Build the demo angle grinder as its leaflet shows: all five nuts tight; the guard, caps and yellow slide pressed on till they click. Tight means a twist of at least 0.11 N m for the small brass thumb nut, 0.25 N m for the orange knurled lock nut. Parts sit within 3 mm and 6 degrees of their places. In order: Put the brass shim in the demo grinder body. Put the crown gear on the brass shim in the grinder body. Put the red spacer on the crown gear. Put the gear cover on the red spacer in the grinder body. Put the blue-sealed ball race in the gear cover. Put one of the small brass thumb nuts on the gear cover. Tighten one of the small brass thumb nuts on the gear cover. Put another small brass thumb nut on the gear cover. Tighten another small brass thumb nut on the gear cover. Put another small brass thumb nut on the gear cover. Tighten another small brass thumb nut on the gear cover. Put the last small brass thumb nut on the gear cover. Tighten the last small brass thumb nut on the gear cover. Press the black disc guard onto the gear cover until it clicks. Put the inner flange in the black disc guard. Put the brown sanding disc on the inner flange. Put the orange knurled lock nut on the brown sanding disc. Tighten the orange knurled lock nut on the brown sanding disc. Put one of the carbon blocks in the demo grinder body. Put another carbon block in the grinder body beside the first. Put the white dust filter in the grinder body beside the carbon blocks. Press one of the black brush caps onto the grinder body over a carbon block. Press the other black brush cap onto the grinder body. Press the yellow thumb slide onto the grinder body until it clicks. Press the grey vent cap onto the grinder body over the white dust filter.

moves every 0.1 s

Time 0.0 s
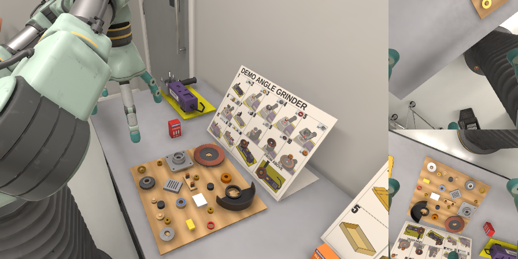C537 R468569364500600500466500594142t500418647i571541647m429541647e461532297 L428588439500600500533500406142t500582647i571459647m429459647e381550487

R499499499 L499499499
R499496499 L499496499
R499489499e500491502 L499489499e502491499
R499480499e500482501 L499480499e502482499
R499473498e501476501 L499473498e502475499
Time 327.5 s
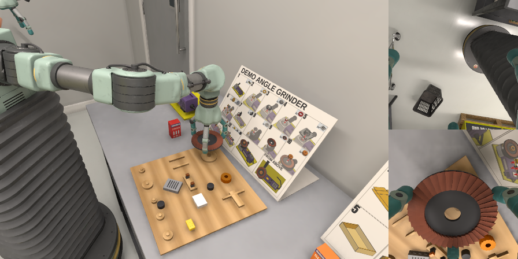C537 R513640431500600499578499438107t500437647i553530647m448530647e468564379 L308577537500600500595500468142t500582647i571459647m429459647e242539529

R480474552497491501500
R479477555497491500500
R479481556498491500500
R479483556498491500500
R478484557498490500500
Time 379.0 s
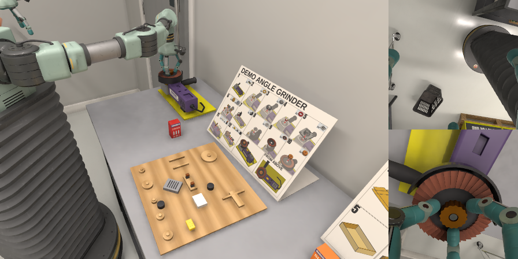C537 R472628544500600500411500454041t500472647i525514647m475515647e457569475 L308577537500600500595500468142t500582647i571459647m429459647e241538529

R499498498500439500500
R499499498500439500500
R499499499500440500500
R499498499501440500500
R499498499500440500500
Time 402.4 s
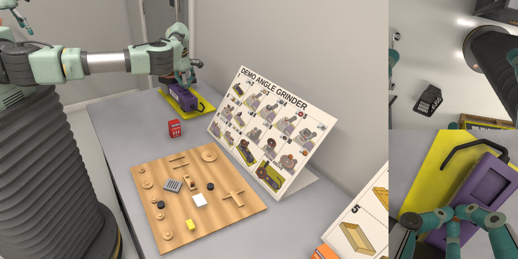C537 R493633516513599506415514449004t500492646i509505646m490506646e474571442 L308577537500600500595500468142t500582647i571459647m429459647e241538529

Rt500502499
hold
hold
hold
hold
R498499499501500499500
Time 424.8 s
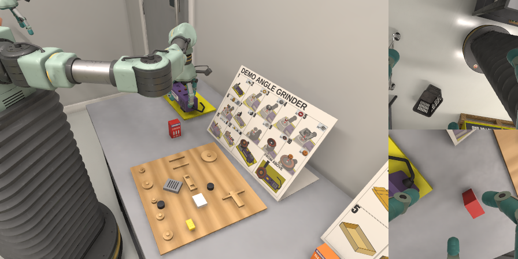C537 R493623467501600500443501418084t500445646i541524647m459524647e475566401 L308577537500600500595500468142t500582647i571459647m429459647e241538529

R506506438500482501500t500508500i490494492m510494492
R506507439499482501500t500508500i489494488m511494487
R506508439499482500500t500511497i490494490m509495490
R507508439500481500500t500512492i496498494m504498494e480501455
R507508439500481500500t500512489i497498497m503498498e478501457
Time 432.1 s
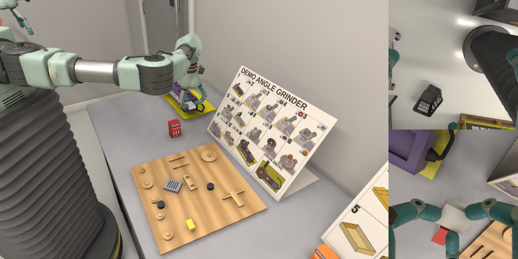C537 R498632476500600500548500412033t500476632i522512633m478511632e477568408 L308577537500600500595500468142t500582647i571459647m429459647e241538529

R494499557e502501558
R494500551501499499500e499501552
R495501543e497501545
R496504532m505500498e497502537
R497505521e497503528
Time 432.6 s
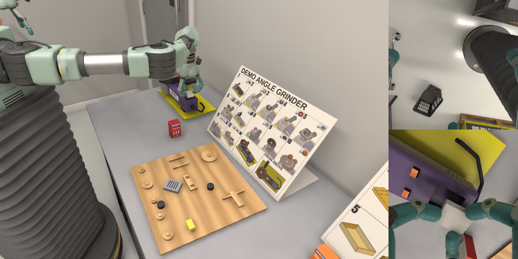C537 R496633499500600500549500413033t500476632i522512633m478511632e476568431 L308577537500600500595500468142t500582647i571459647m429459647e241538529

R498503510
Ri494498497
R499498500
hold
hold
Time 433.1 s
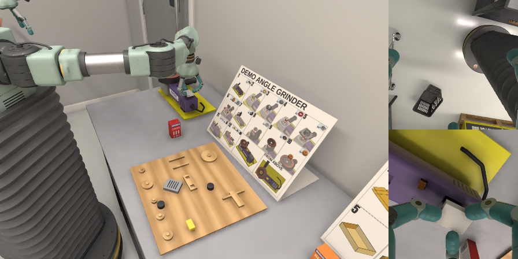C537 R495634502500600500549500413033t500476632i522511633m478512632e476569434 L308577537500600500595500468142t500582647i571459647m429459647e241539529

R498501500500501500500
R498503501
R498504500500501500500
R498504499
R498504499i494499497
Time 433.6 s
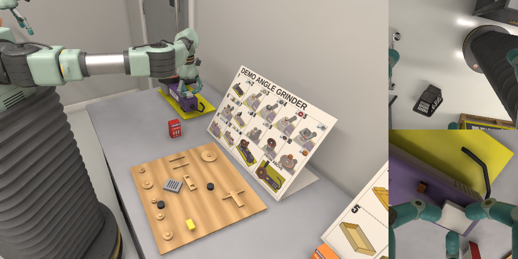C537 R495636502500600500548500412033t500476632i522511633m478512632e476570434 L308577537500600500595500468142t500582647i571459647m429459647e241539529

R499503499
hold
hold
hold
R498500499
R498501499500501500500i496499498m504500499
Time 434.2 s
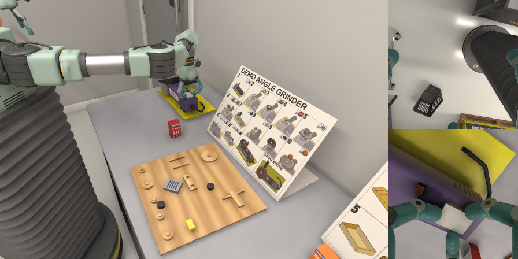C537 R495638502500600500548500412033t500476632i522511633m478512632e476570434 L308577537500600500595500468142t500582647i571459647m429459647e241539529

Ri498500500m501500500
Rt500499500i501500500m499500500
Rt500497500i502501500m498501500
Rt500496500i504502500m497502500
Rt500496500i504503500m497502500
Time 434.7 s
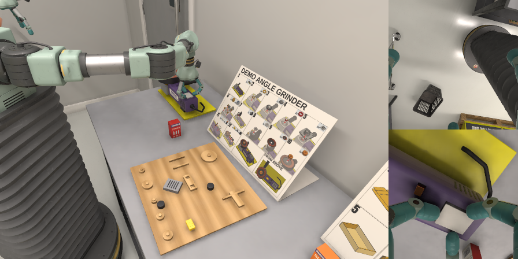C537 R495638502500600500547500412039t500473632i525513633m476513633e476571434 L308577537500600500595500468142t500582647i571459647m429459647e242539529

Ri502502500m498502500
Ri501502500
Rt500499501i500501500
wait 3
R500489493t500506500i495498500m505498500
R502482485
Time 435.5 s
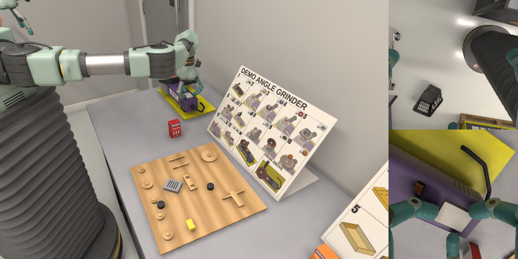C537 R495636501500600500547500412039t500473633i524514633m476514633e476570434 L308577537500600500595500468142t500582647i571459647m429459647e241539529

R505482467t500505500i495497500m505498500
R507489451t500500499i498499499m502499499
R508495440t500502498i496497497m504497497
R509498438t500499499i499499499m501499499
R509501438t500501500i497498499m503498499
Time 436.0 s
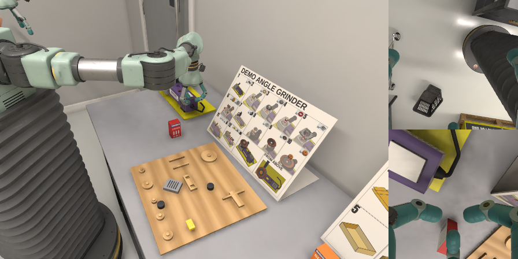C537 R500633477500600501547500412029t500476631i519511631m481511631e477568413 L308576536500600500595500468142t500582647i571459647m429459647e241539529

R509502439t500500501i501500501m499501501
R509502439t500501500i499499500m501499500
R509503438t500501501i501501502m499501502
R509504438i501501501m499501501
R509505438
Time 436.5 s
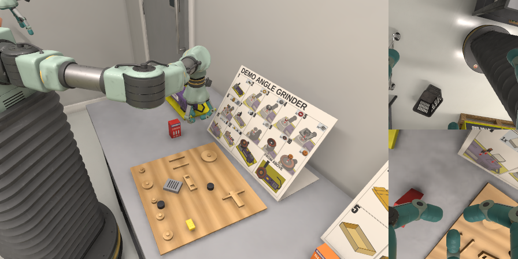C537 R504635449500600501547500412029t500477633i520511633m481511633e472567388 L308577537500600500595500468142t500582647i571459647m429459647e242539529

R509506438
R509507439
R509508439e483497466
R509508439e482498469
R509509439e482500471
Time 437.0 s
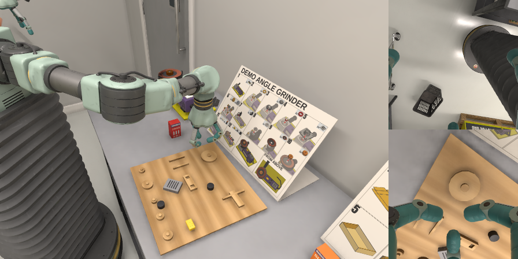C537 R509639420500600500547500412030t500477633i520511633m480512633e464565370 L308577537500600500595500468142t500582647i571459647m429459647e242538529

R509511439e483500475
R509513440e485501479
R509515443e488504483
R508517450
R506518459
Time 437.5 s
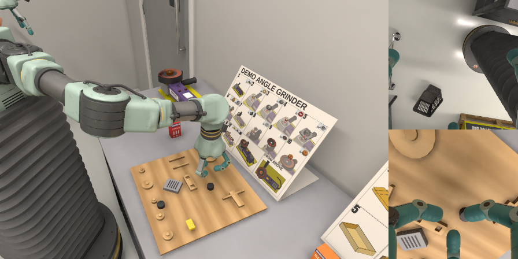C537 R514647394500600501547501412030t500477633i520511633m480512633e456566360 L308577537500600500595500468142t500582647i571459647m429459647e241538529

R504517471
R501515482
R500509492
hold
hold
hold
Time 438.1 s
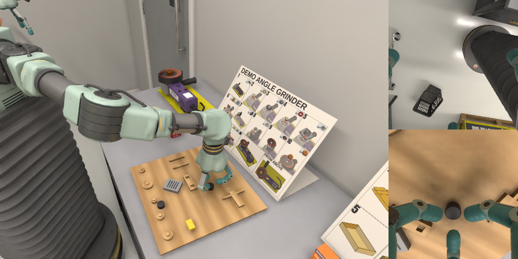C537 R515653388500600500547500412030t500477633i520511633m480512633e456568359 L308577537500600500595500468142t500582647i571459647m429459647e242538529

R498503500
R498508500
R499510500
R499509499
R499506499
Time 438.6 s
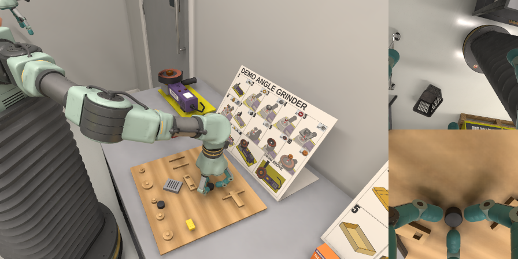C537 R515657388500600500547500412030t500477633i520511633m480512633e456569360 L308577537500600500595500468142t500582647i571459647m429459647e242538529

R499504500
hold
hold
hold
Rt500505500i496498500m504497500
hold
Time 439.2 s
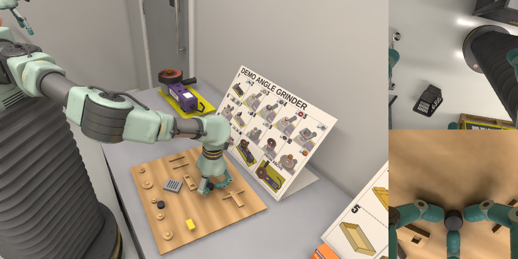C537 R515658388500600500547500412026t500480633i518511633m482511633e457570361 L308577537500600500595500468142t500582647i571459647m429459647e242538529

Rt500505500i496498500m504497500
Rt500504500i496497500m504498500
Ri496497500m504498500
Rt500500498i497498498m503498498
R499499499t500505495i492495493m509495493
Rt500509493i486492489m514492489
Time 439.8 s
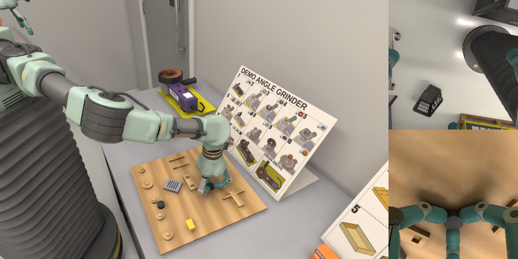C537 R515658388500600500547500412018t500483632i515508632m485508632e457570361 L308577537500600500595500468142t500582647i571459647m429459647e242538529

R499497499t500511493i485492489m515492489
R499494500e499502499
R498490499
R498487500
R499485499m514492490
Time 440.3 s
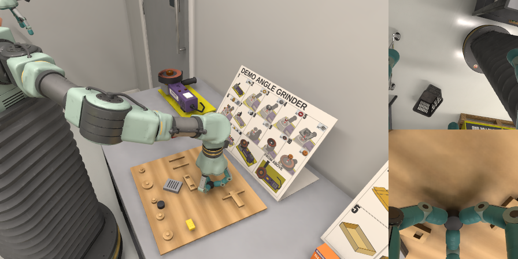C537 R515655388500600500547500412017t500484632i515508632m486508632e456570360 L308577537500600500595500468142t500582647i571459647m429459647e242539529

R499484499
R499486499
hold
hold
hold
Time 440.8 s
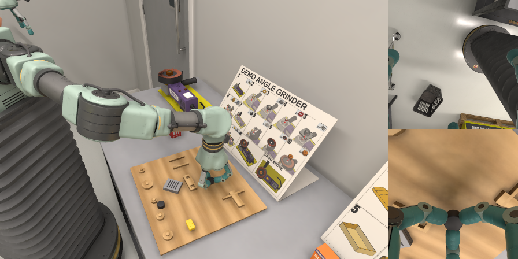C537 R515651388500600500547500412017t500484632i515508632m486508632e455568359 L308577537500600500595500468142t500582647i571459647m429459647e242538529

R498490508
R496481519
R493476534499500500500
R490478546e510496512
R489481555
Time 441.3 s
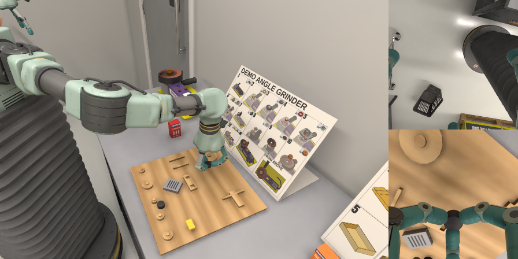C537 R513643401500600499547499412017t500484632i515508632m485508632e457565361 L308577537500600500595500468142t500582647i571459647m429459647e242538529

R489483559
R489486559
R488488559
R488489559
R488489559500499500500
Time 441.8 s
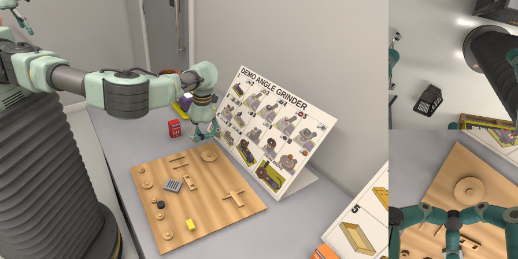C537 R508637430500600499547499412017t500484632i515508632m485507632e465564373 L308577537500600500595500468142t500582647i571459647m429459647e242538529

R488490559
R488491560
R488492560
R488493560
R488493559
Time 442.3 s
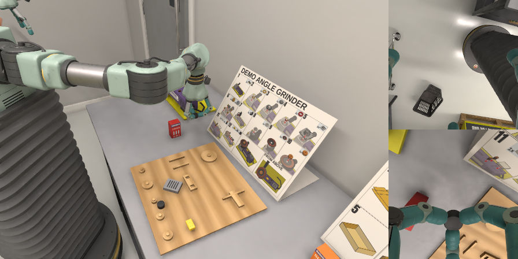C537 R503634458500600499548499412017t500484632i515508632m485507632e473566392 L308577537500600500595500468142t500582647i571459647m429459647e241538529

R488493560500500500500
R489494560e510504556
R489495560e507502558
R488495560e504499560
R488496560t500510494i486491489e500502562
